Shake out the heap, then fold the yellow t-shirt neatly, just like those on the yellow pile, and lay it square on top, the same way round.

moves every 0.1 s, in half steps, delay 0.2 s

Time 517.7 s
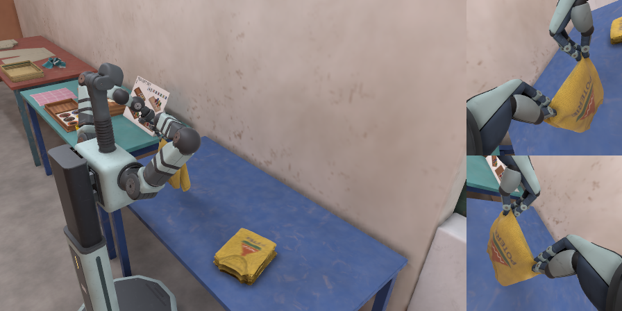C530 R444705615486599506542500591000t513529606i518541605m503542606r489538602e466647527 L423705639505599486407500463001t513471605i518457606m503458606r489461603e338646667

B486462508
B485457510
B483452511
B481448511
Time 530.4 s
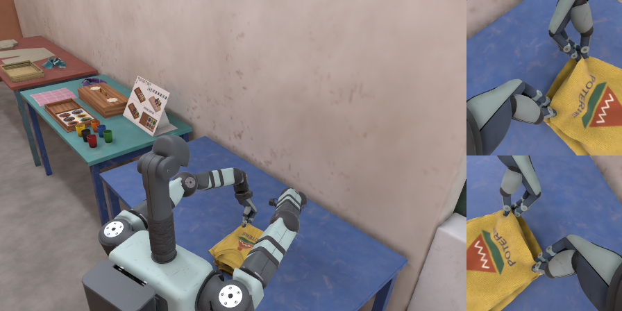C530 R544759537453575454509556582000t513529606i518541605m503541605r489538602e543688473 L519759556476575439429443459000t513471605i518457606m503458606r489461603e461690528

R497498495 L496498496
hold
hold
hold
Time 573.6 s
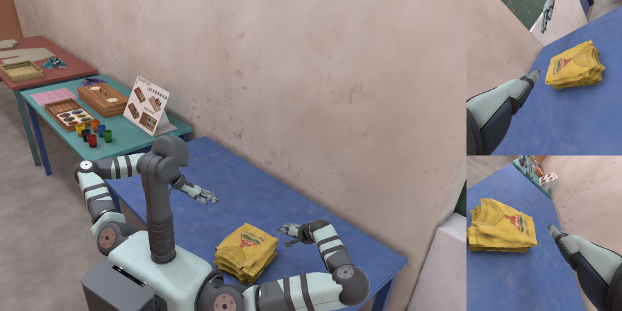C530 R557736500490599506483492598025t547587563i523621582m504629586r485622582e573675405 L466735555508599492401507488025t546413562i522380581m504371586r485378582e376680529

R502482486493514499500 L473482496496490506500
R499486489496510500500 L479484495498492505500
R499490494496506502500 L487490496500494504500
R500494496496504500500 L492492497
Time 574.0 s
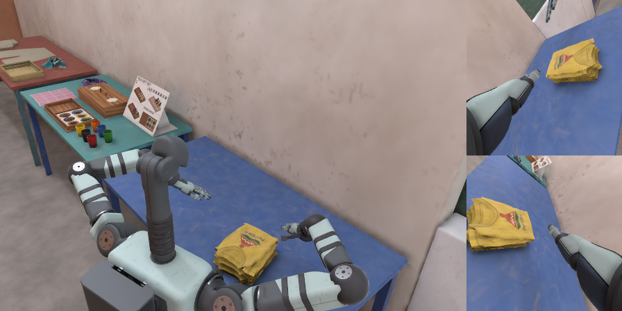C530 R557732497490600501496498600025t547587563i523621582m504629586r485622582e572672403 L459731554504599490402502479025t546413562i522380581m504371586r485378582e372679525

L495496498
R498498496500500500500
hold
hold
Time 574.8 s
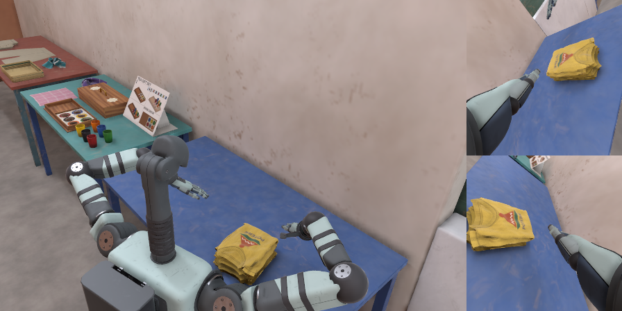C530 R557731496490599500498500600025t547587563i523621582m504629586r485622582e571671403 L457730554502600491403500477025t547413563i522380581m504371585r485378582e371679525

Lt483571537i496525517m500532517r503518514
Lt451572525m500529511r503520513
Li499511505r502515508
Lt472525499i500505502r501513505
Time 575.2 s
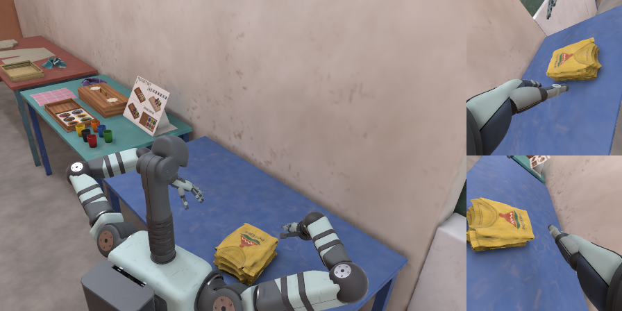C530 R557731496490599500498500600025t547587563i523621582m504629586r485622582e571671403 L457730554502600491403500477060t552474600i518403601m504398603r488394595e371679525

Lt489510497
hold
Ri500501498
Rt509494503i499497503m500498502
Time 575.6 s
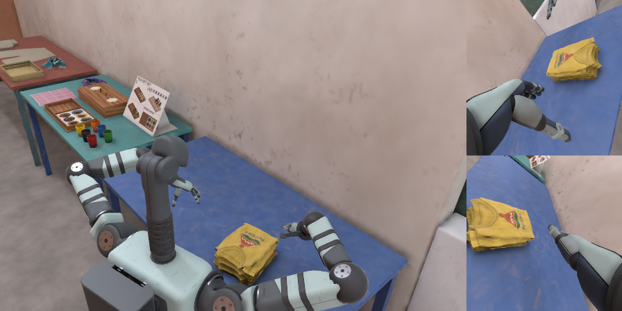C530 R557731496490599500498500600025t547587563i523621582m504629586r485622582e571671403 L457730554502600491403500477081t514510604i518411604m504410606r489409602e371679525

Rt519473517i497488512m500489509r501495505
Rt512447532i496477518m500480515r502488511
Rt483428537i497477515m500470515r503481515
Rt451428525i498482510m500472510r503477514
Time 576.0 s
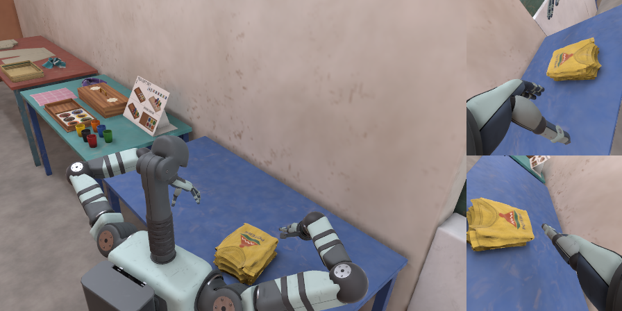C530 R557731496490599500498500600032t561572572i520612591m504621593r486619585e571671403 L457730554502600491403500477081t513511603i518411604m504410606r489410602e371679525

Rt455453510r502483509
Rt472475499r501488504
hold
Rt496496498
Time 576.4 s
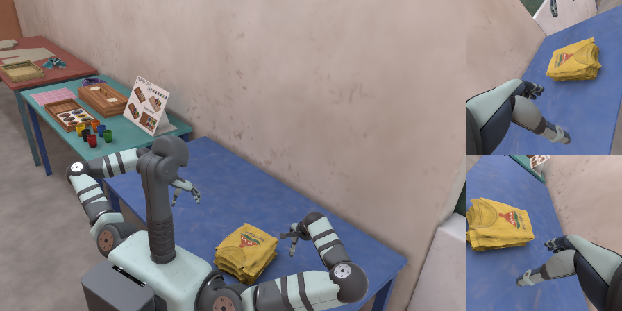C530 R557731496490599500498500600081t519496605i518590604m504591605r489594601e571671403 L457730554502600491403500477081t513511603i518411604m504410606r489410602e371679525

hold
hold
Rt499499500
hold
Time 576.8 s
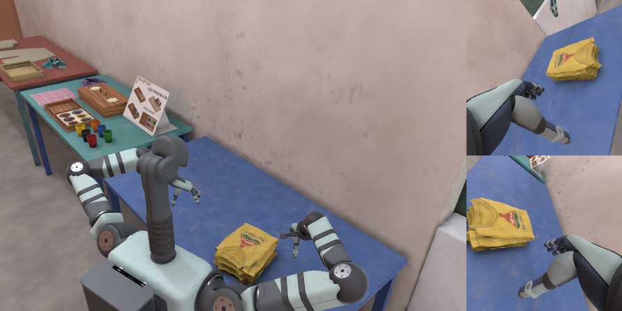C530 R557731496490599500498500600081t513490603i518590604m504590605r489590602e571671403 L457730554502600491403500477081t513511603i518411604m504410606r489410602e371679525

hold
hold
hold
hold
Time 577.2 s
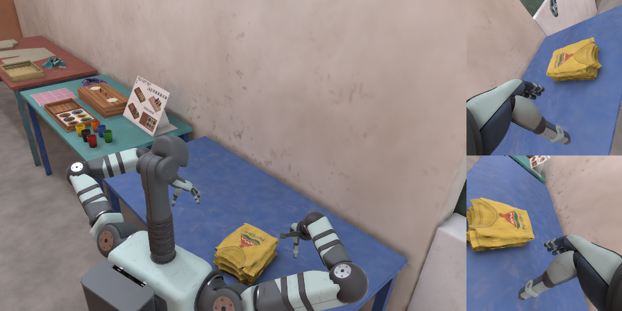C530 R557731496490599500498500600081t512489603i518590604m504590605r489590602e571671403 L457730554502600491403500477081t513511603i518411604m504410606r489410602e371679525

hold
hold
hold
hold
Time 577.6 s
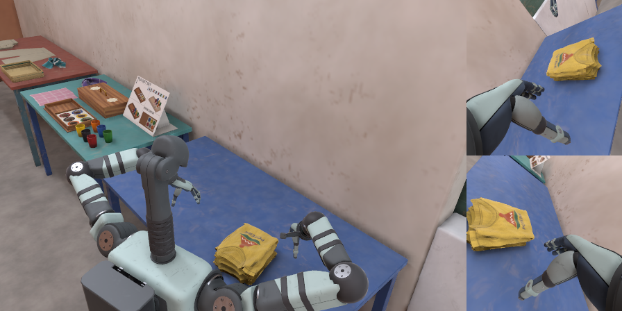C530 R557731496490599500498500600081t512489603i518590604m504590605r489590602e571671403 L457730554502600491403500477081t513511603i518411604m504410606r489410602e371679525

hold
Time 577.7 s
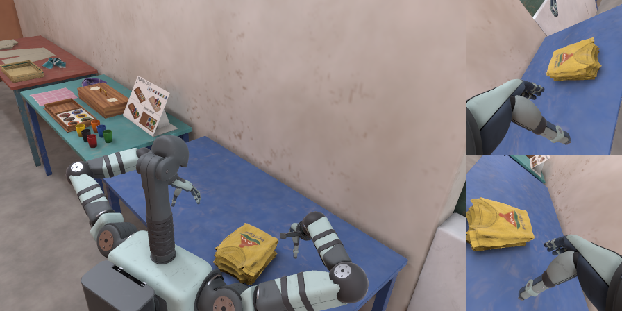C530 R557731496490599500498500600081t512489603i518590604m504590605r489590602e571671403 L457730554502600491403500477081t513511603i518411604m504410606r489410602e371679525

hold
hold
hold
hold
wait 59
done
